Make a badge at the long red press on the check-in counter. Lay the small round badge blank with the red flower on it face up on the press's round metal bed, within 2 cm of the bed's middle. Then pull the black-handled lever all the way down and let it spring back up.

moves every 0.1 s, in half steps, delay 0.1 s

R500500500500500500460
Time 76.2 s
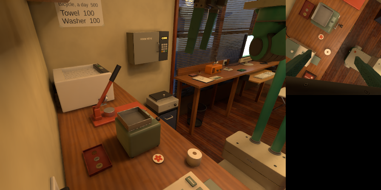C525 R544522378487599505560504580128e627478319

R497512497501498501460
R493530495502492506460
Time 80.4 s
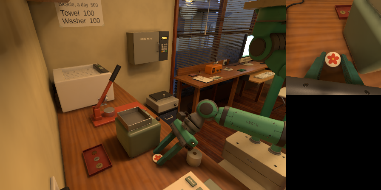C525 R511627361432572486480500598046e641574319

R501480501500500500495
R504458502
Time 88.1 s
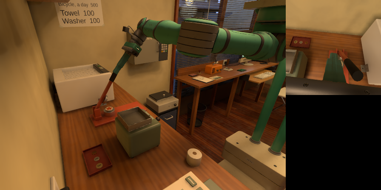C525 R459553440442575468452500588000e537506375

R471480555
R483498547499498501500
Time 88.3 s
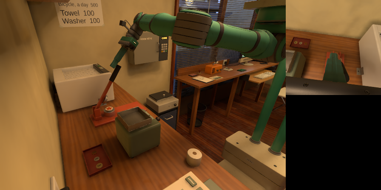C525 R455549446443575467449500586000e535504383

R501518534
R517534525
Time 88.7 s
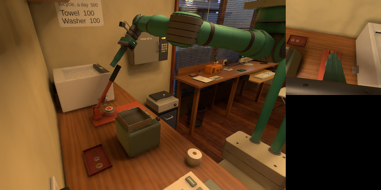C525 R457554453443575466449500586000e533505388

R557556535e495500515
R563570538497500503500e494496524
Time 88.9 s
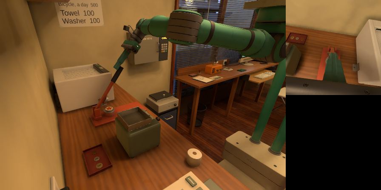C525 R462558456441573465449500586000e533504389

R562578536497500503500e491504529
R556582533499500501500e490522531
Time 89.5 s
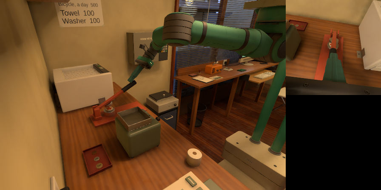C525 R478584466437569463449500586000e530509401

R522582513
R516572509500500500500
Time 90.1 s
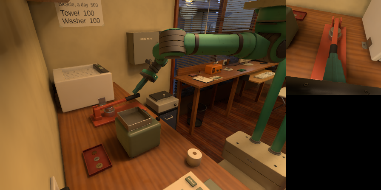C525 R482601468435565461448499586000e528520406

R504526502
hold
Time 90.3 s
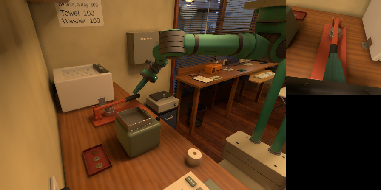C525 R482601468435565461448499586000e528520406

R504524502
hold
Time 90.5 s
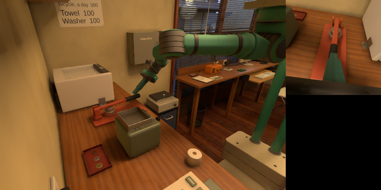C525 R482601468435565461448499586000e528520406

R504524502502502493500
R504512502
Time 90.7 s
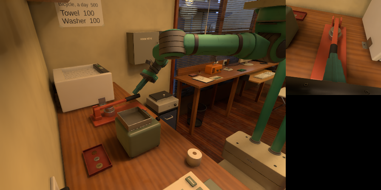C525 R482601468435565461448499586000e528520406

R500488500
R496460496505500490500
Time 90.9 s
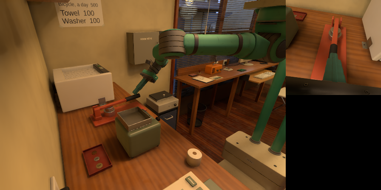C525 R482600468435565461449500586000e528518406

R488434492506500492500
R478416487505500493500
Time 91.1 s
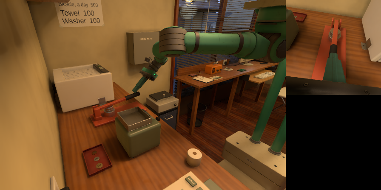C525 R481594468437567462449500586000e529513402

R470412481505502493500
R462412478505502493500e516440464
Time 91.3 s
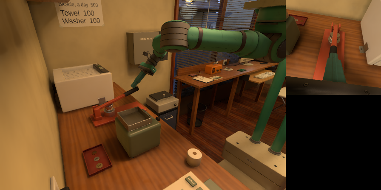C525 R479584466438569463449500586000e530508399

R455414473503500495500
R448418469503500495500
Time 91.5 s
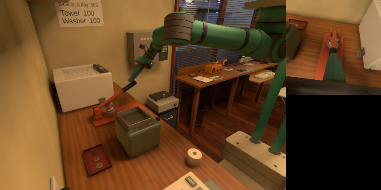C525 R474575464439571464449500586000e532501395

R443424465503500495500
R441432464503500495500
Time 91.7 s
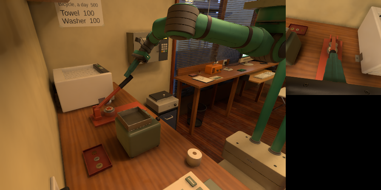C525 R469566460440572465449500586000e534497392

R444442467
R454446472503500497500
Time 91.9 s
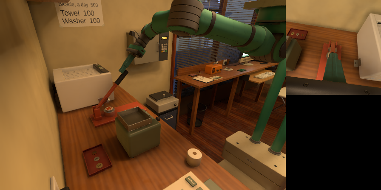C525 R462559456442573465449500586000e535494390

R469444480
R482444489
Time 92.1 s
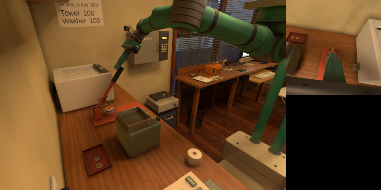C525 R458555454442574465449500586000e536493389

R493452498500502500500
R497468497
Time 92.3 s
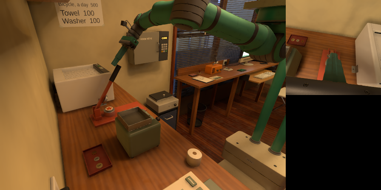C525 R456547453442574466449500586000e537489389

R499484499
hold
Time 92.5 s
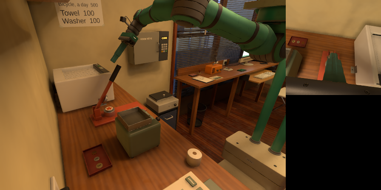C525 R456545453442574466449500586000e537488389

hold
hold
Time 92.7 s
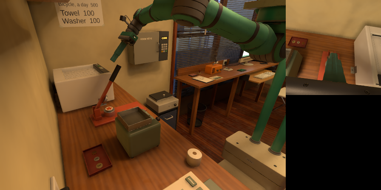C525 R456544453442574466449500586000e537488389

R520484496500500500540
R540468488500500500540
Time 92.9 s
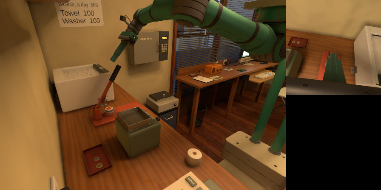C525 R457543453442574466449500586000e538487388

R553456485500500500540
R555454486499500499540
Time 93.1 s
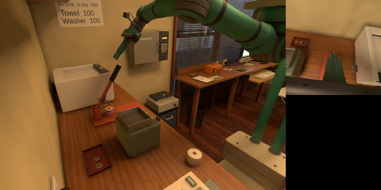C525 R463539451442574466449499586000e540484385

R548462487499500499540
R535472491500498500540
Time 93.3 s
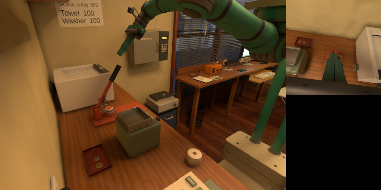C525 R469534449442574466450500586031e543481382

R517486495501498499540
R506494498499500499540
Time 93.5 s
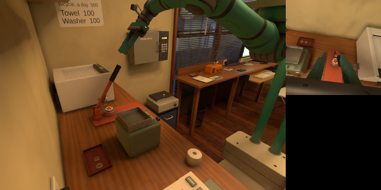C525 R471532449442574466449499586069e544479381

R499500499499500499531
hold
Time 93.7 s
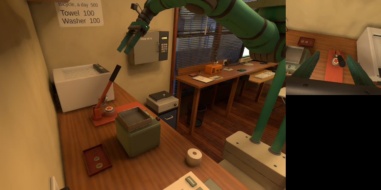C525 R471532449442574466449500586100e544479382

hold
hold
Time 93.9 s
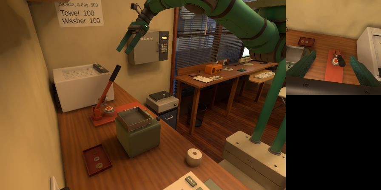C525 R471532449443574466449500586100e544479382

hold
hold
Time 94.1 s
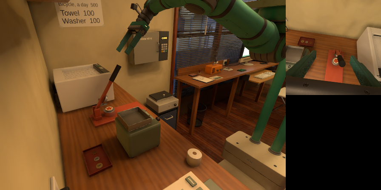C525 R471532449443574466449500586100e544479382

hold
hold
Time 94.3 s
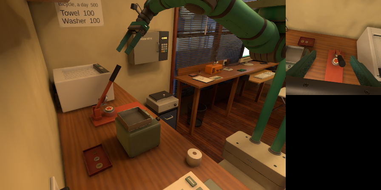C525 R471532449443574466449500586100e544479382

hold
hold
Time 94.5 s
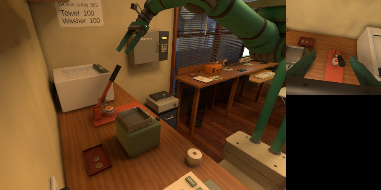C525 R471532449443574466449500586100e544479382

hold
hold
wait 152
done
